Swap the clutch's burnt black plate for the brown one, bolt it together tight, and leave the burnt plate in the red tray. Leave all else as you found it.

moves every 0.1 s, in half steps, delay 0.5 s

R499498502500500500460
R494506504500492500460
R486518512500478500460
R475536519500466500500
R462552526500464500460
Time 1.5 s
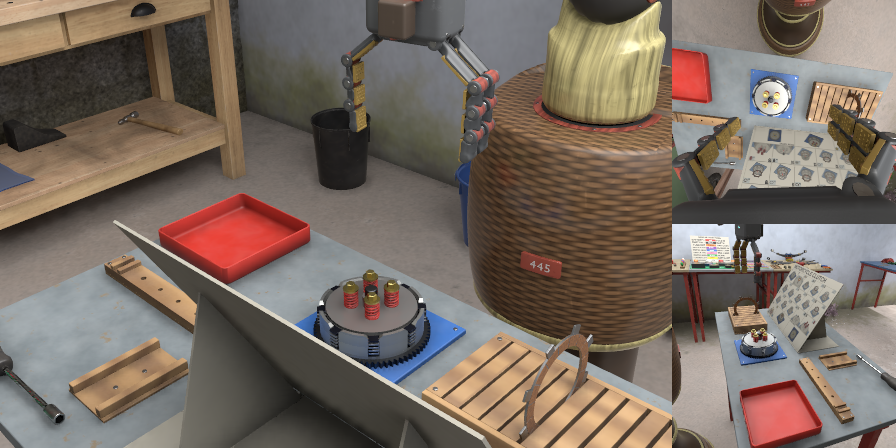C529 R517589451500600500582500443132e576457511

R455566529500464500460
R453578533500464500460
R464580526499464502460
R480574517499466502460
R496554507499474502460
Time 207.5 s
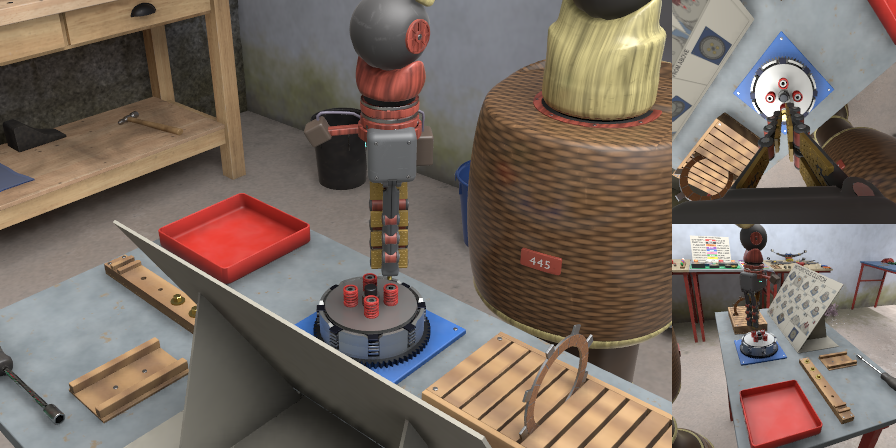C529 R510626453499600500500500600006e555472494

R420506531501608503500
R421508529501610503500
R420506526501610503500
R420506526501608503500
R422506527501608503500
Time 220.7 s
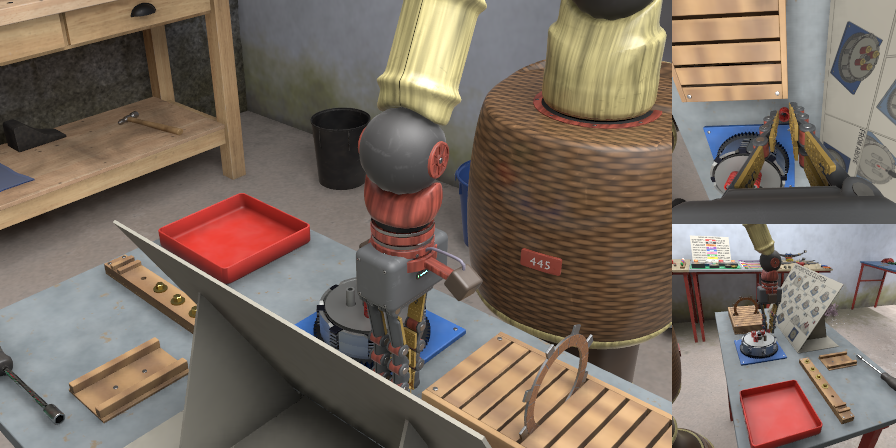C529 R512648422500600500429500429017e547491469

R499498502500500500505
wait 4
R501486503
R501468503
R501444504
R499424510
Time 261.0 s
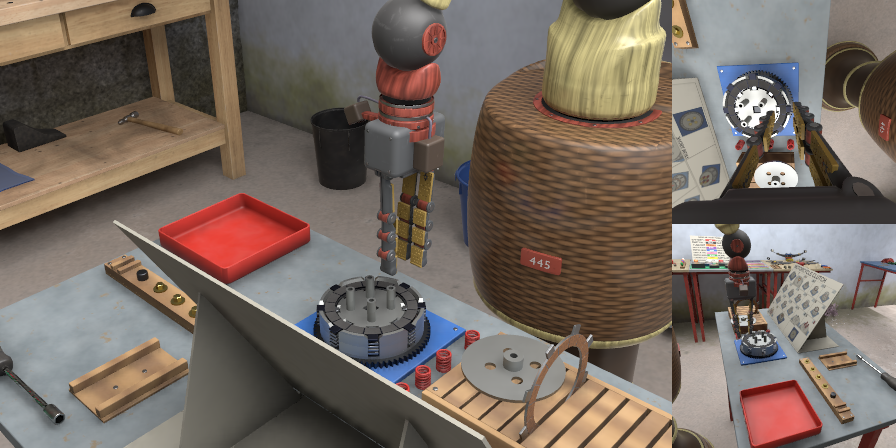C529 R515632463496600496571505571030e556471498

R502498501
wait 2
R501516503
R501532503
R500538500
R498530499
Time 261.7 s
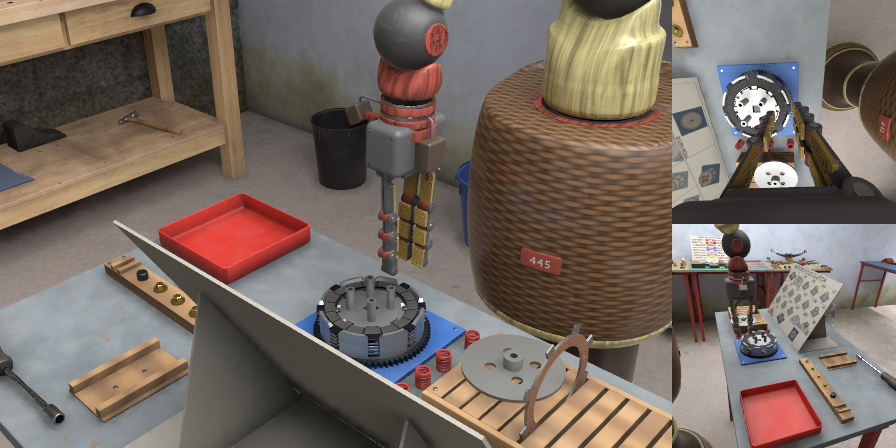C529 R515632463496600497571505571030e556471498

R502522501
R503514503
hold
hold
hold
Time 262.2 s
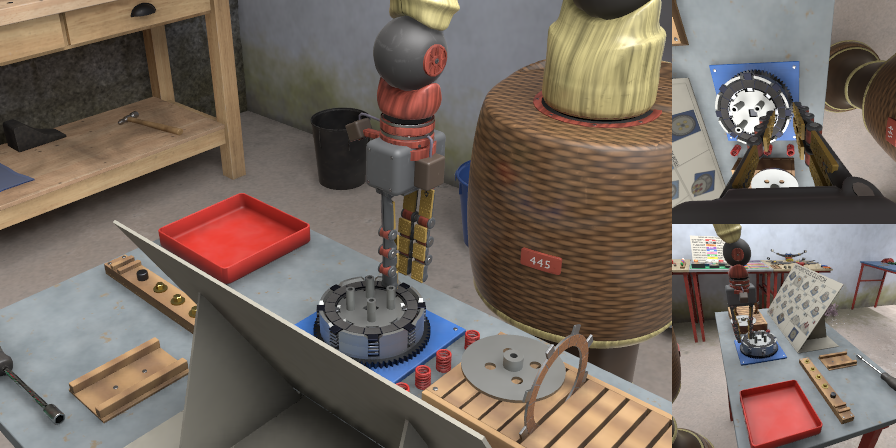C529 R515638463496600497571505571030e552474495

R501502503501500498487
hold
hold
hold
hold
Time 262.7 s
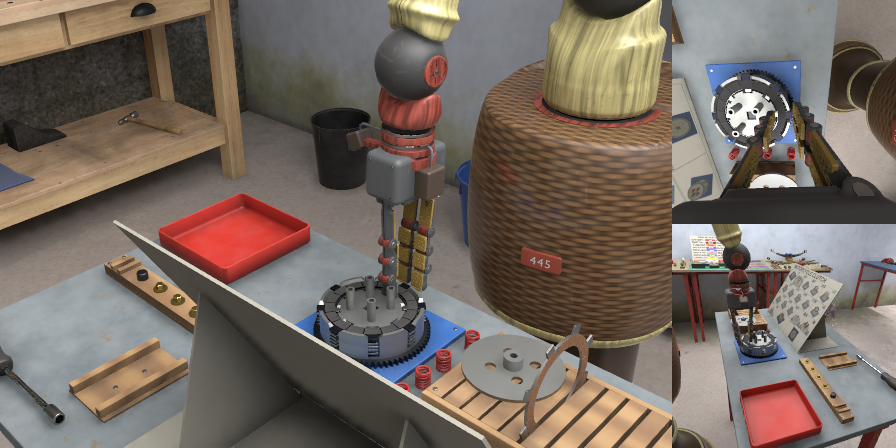C529 R515641463496600496571506571030e550476493

hold
hold
hold
R501502503500500500500
hold
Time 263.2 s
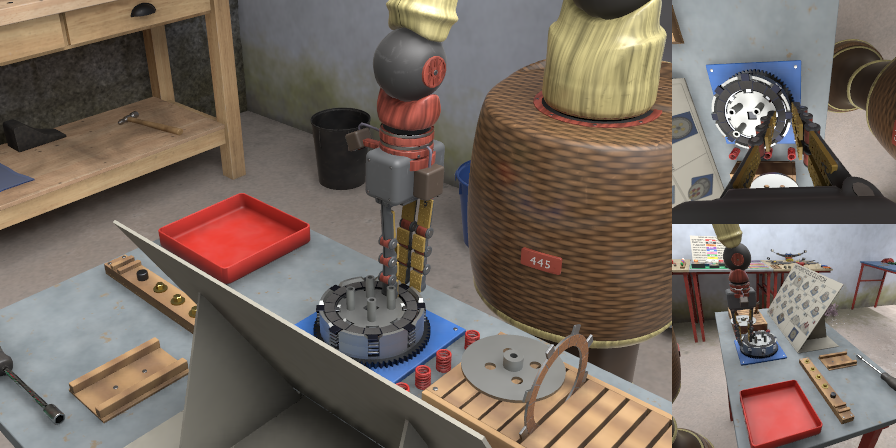C529 R515641463496600496571505571024e550476493

hold
R501490503
R501476503
R501458503
R498444506500502500500
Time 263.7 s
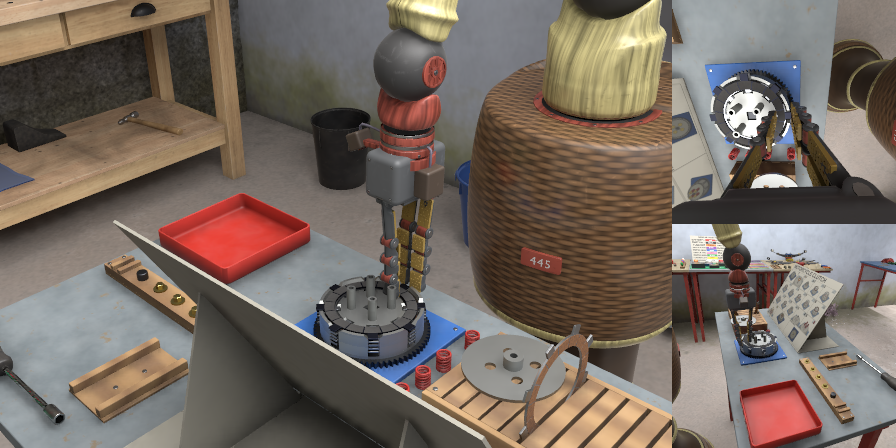C529 R515641463496600496571506571023e550476493

R481440525500510500500
R460446546500520500500
R440468567500528500500
R428488579502534501500
R421498586502538501500
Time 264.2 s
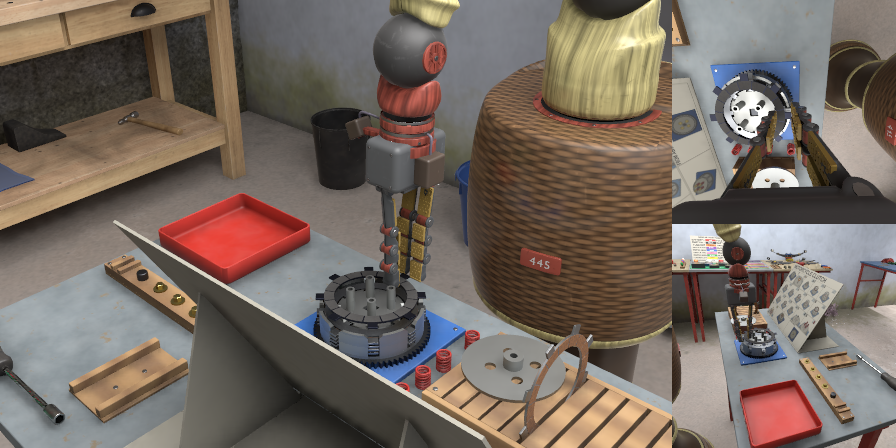C529 R515636463496600496571505570023e553473495

R423498586502538501500
R426498585502538501500
R426498585502538501500
R424498585501538503500
R424498585503536503500
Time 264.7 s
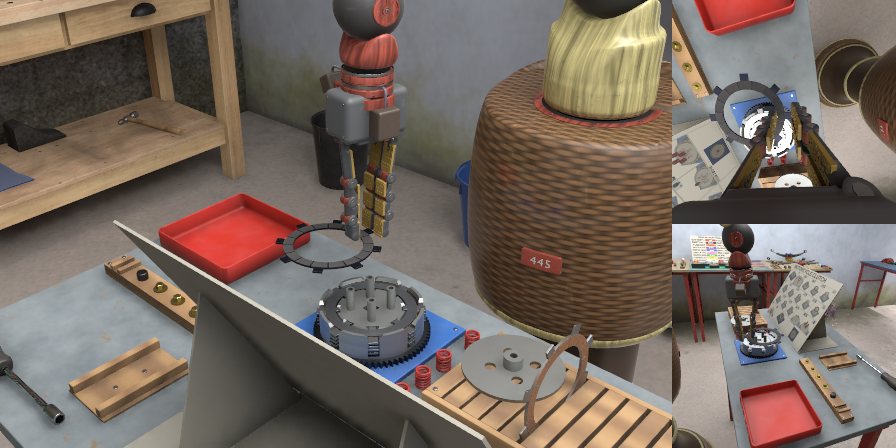C529 R502627478496600497584505553023e554468506

R426500585504536501500
R430508578502536501500
R450534557501526503500
R472558533501514503500
R492558512
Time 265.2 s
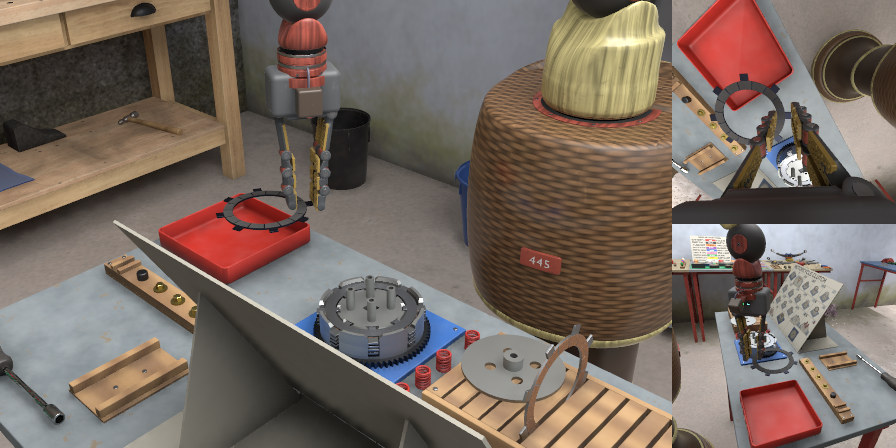C529 R482627499496600498597505522023e543471515

R499538502501502503500
R504516499
hold
R504498501500500500500
hold
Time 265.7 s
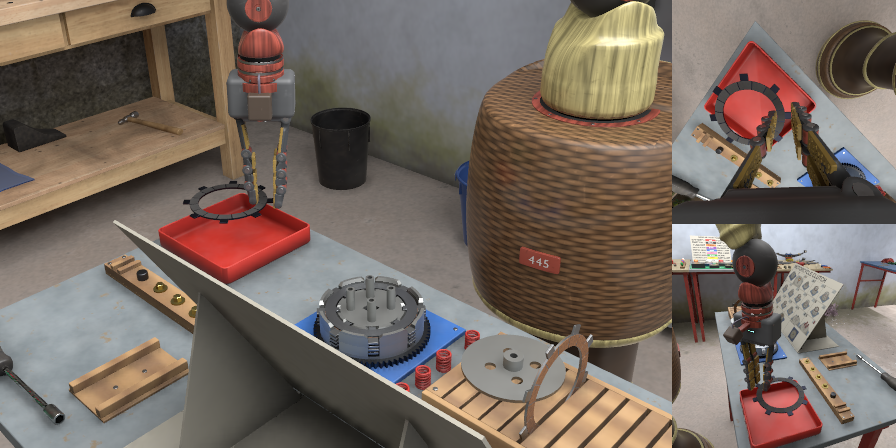C529 R468635514496600499600504500023e531478521

R502502501
R503514499
R504528499
R506538500
R504540499
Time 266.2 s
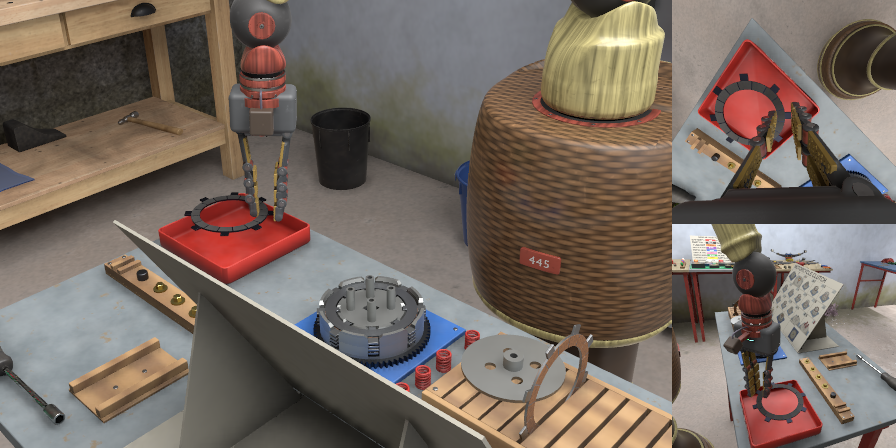C529 R468639514495600500600505500023e528481521

R504532499
R504520499
R504510499
R504508499
R502504501
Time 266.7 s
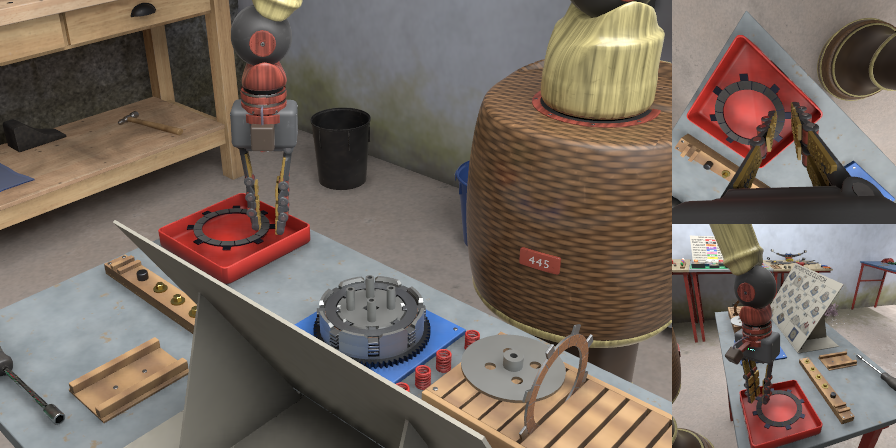C529 R468646514495600500600505500023e524485520

hold
hold
R502504501499500502510
R502504501499500502508
hold
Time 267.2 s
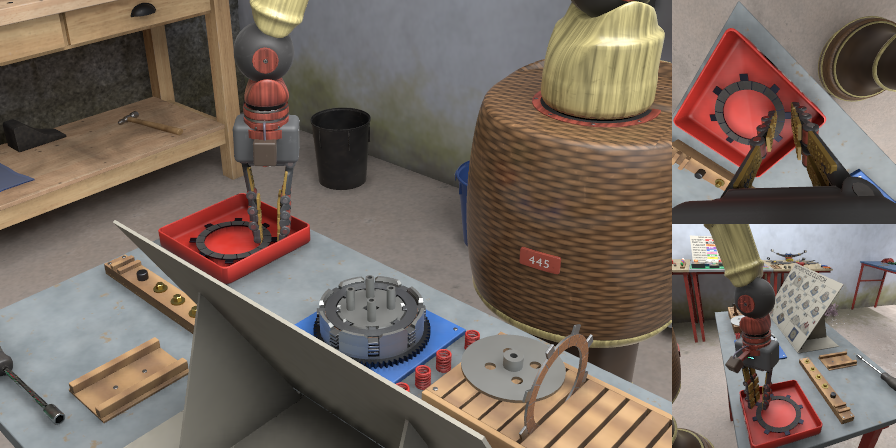C529 R469650514495600500600505500023e521489520

hold
hold
hold
R506494500
R506476500
R504444499500502500500
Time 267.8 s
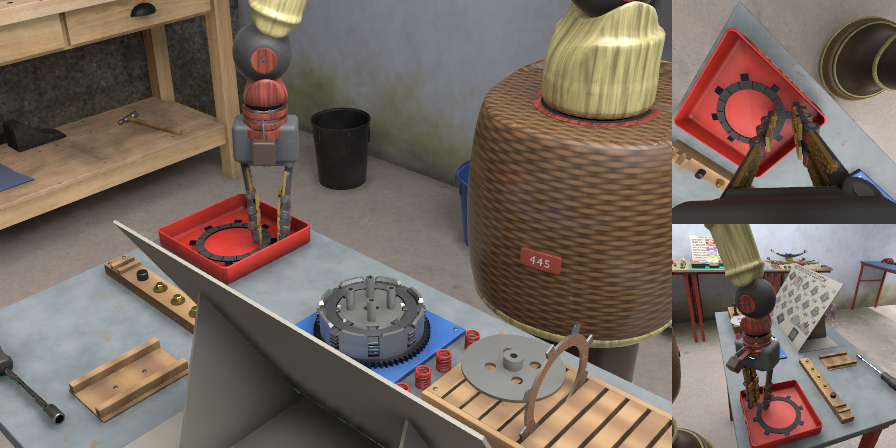C529 R468650514495600500600505500027e521489520

R505414497
R513408485498504493500
R527420463497510482500
R540442444495516471500
R545466433494518467500
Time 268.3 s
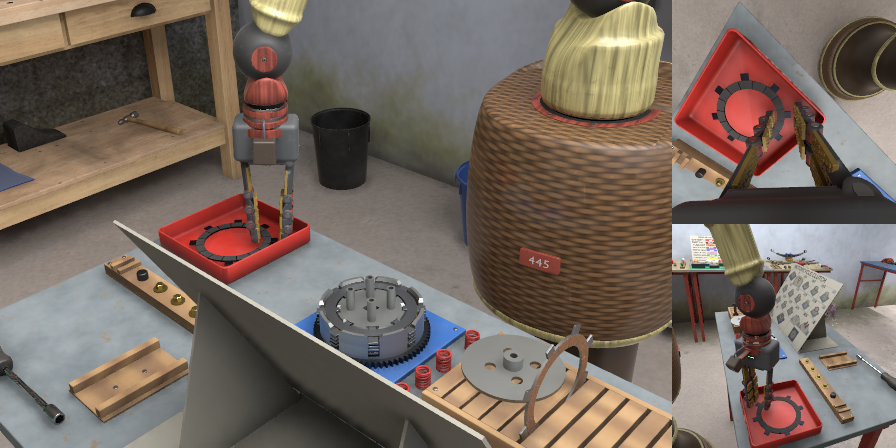C529 R469649514495600500600505500031e522488520

R548482430492520466500
R548486430492520466500
R550482430492520466500
R550484430493520464500
R551484428493520464500
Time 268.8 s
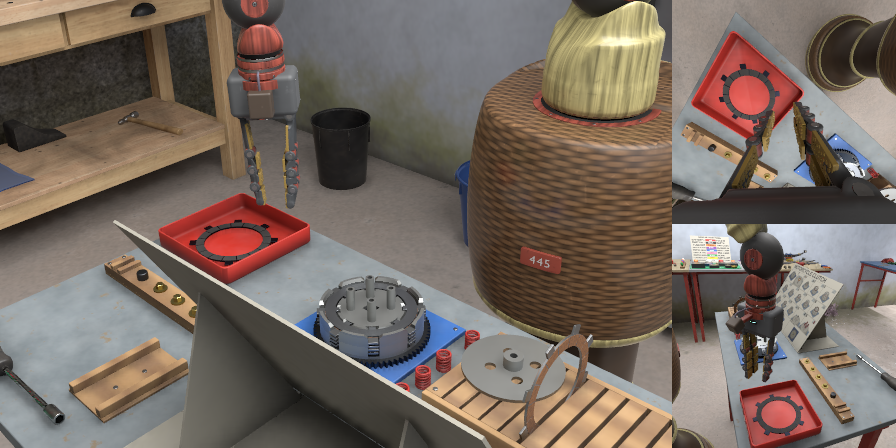C529 R473630507505600498600494493031e532477518

R549484428490520465500
R551484428490520465500
R550484430492520466500
R548484430492522466500
R548484430493522464500
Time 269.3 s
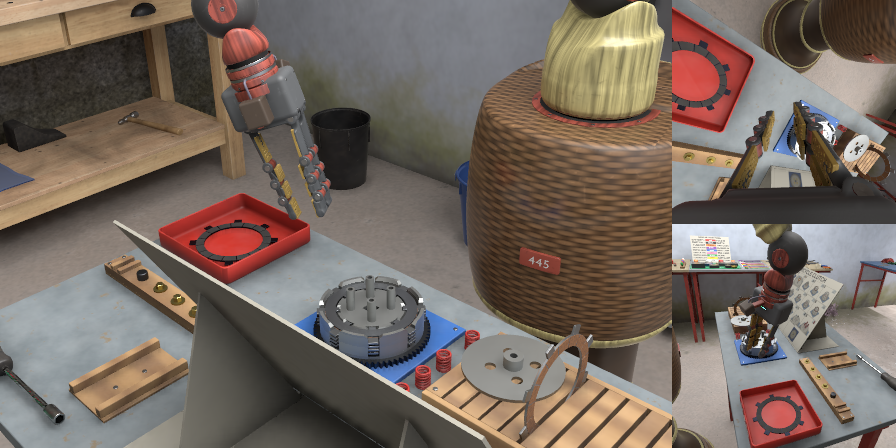C529 R485626489533594490591465477031e527480512

R549484428491520463500
R547484427490520465500
R548484430492522466500
R548482430492522466500
R549482428492520466500
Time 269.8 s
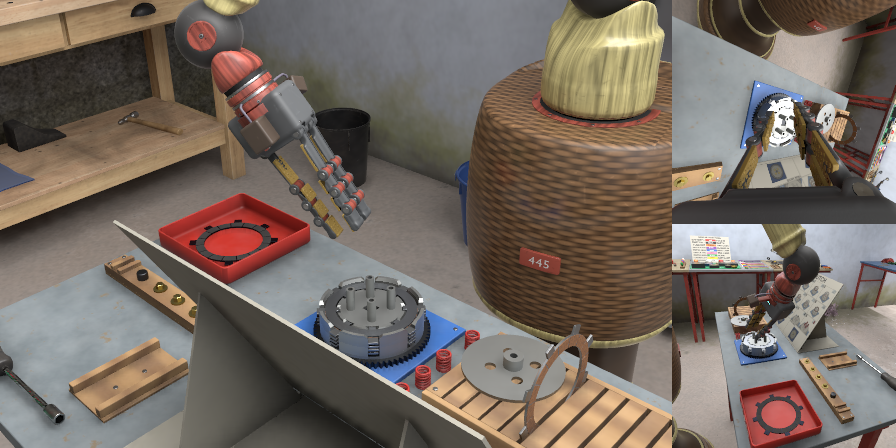C529 R498623471556579477571439465031e521486506

R546482429490520465500
R546484429490522465500
R546484429492522466500
R548484430493522464500
R548484430493522464500
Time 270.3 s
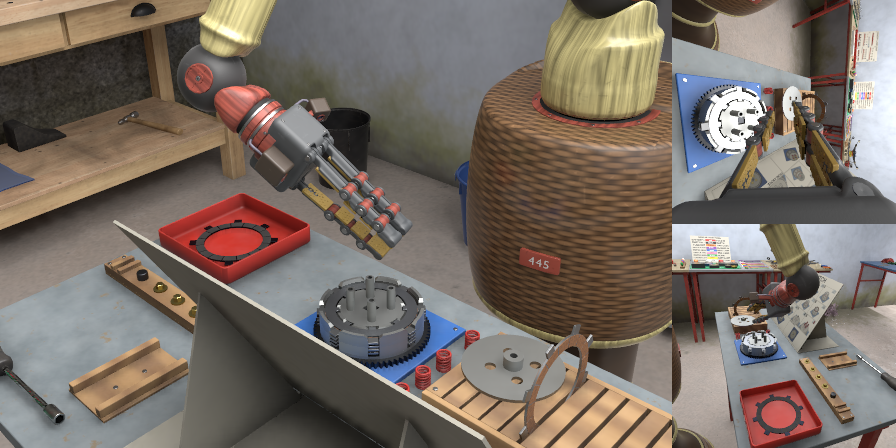C529 R510620452572558461542419459031e516493500

R548488431492520468500
R545494435492518472500
R543508445495514477500
R538522454497510484500
R533532463
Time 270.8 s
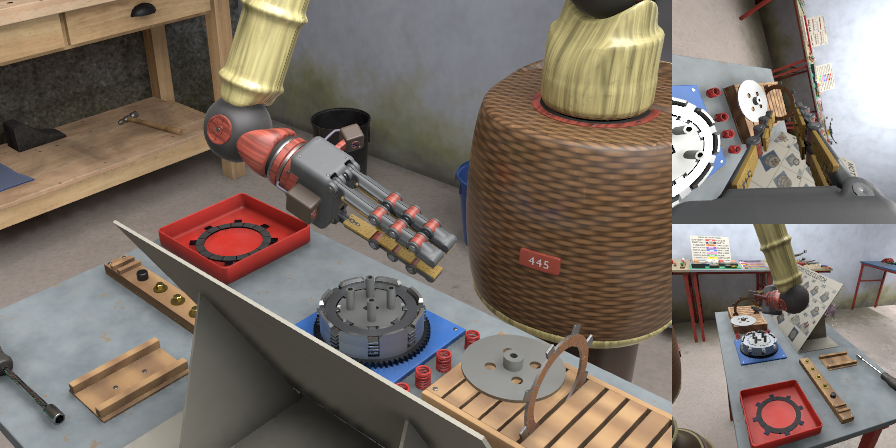C529 R521616434577532445509409459031e513501493

R531538468
R527536475
R523528482
R514518490
R508506496
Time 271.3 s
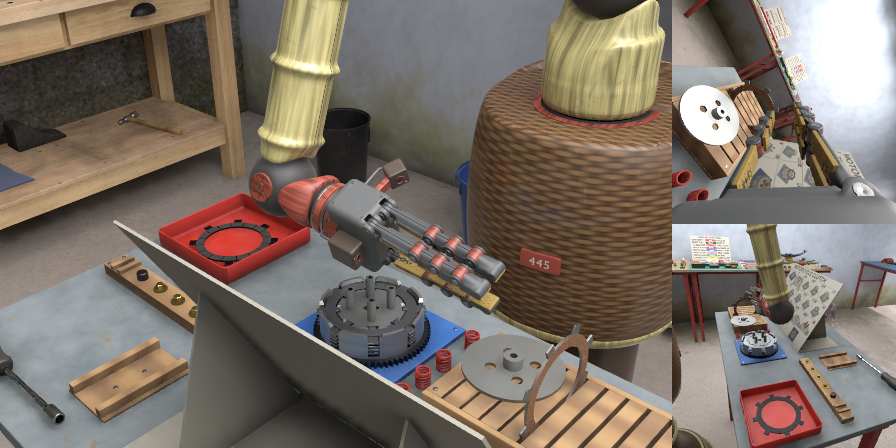C529 R531616419574513434484408463031e513510483

hold
hold
R502498501
R506498496
R514498488
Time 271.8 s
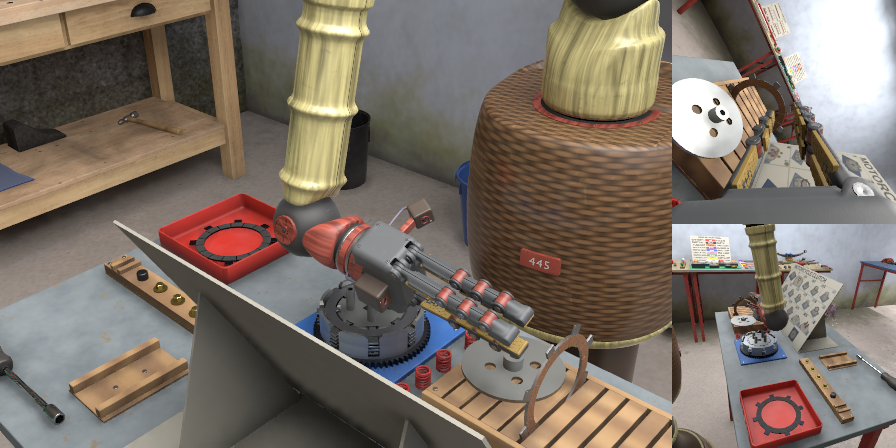C529 R538626412574511433482408464031e514518476

R522498484
R522496484
R517496487
R514496490
R511498491
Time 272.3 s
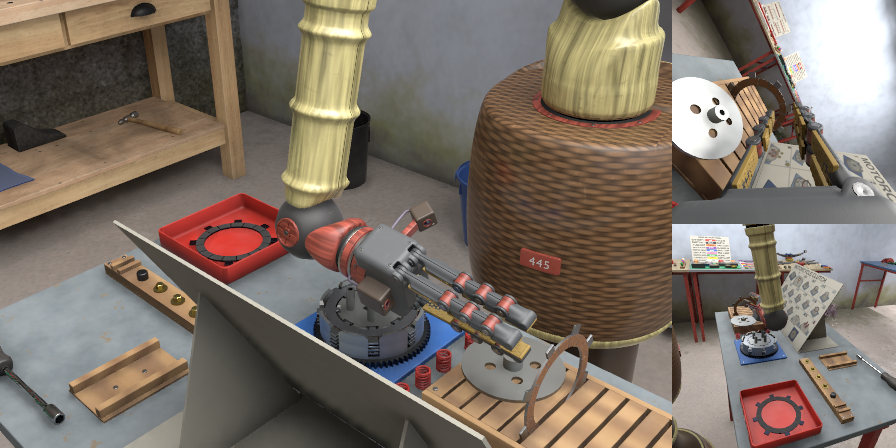C529 R539626411574511433482408464031e514518476

R511496491
R509496492
hold
hold
hold
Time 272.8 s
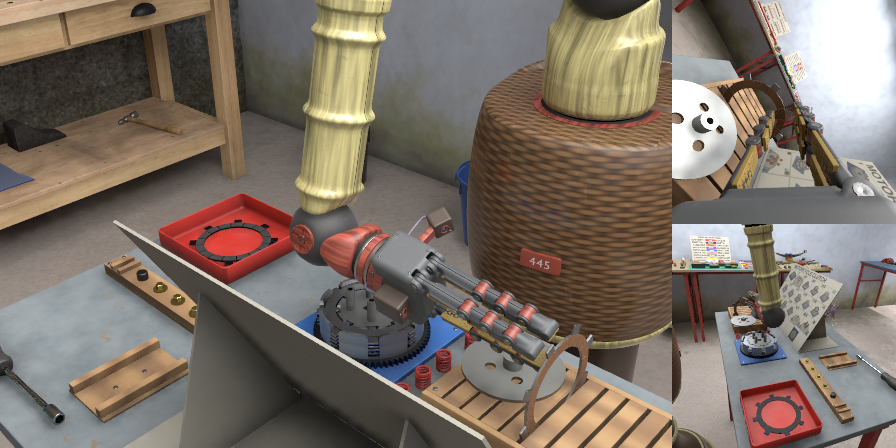C529 R543626407574512433482408464031e517518472

R501498503500500500486
hold
hold
hold
hold
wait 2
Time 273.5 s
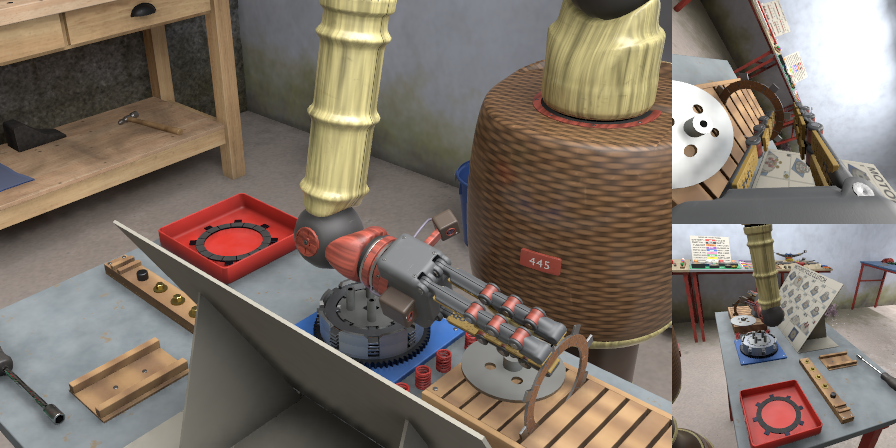C529 R544626406574512433482408464031e518517471

hold
hold
hold
R502484501
R502470501
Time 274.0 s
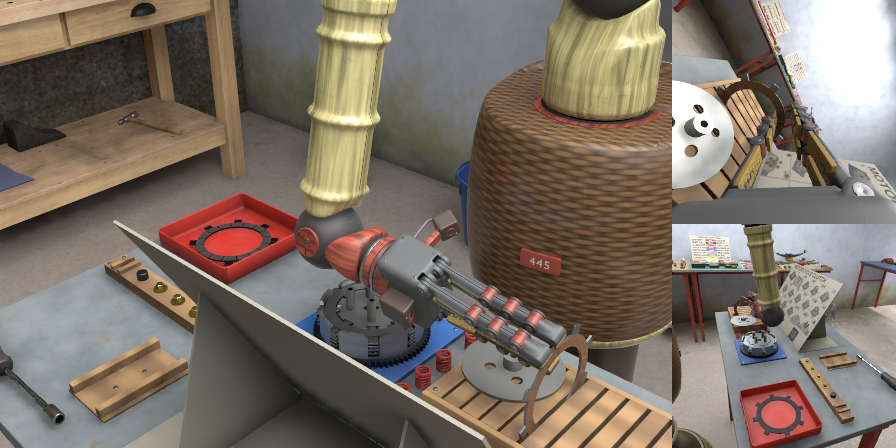C529 R544626406574512433482408464023e518518471

R501458503
R503452503
R501436503
R501422503
R498422508498492508500
R495436515495484515500
R491462520494478523500
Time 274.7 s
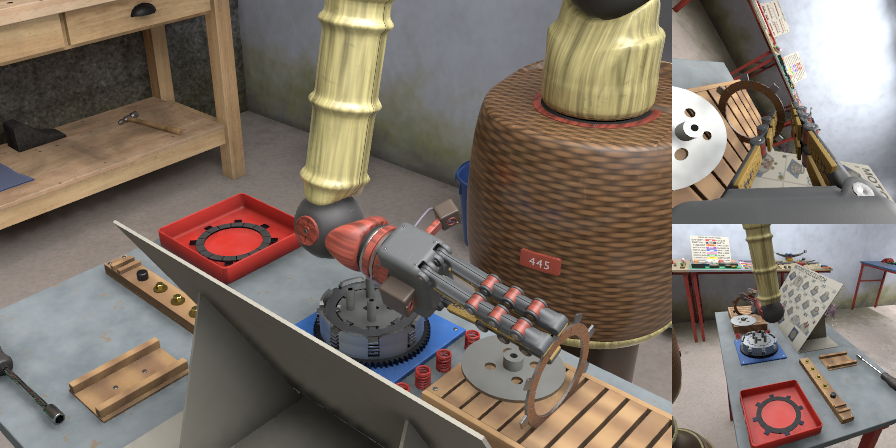C529 R544621406573512433482408464023e519513472

R490486524493476527500
R489498526494474530500
R491502529494474530500
R492502531494474530500
R492502531494476530500
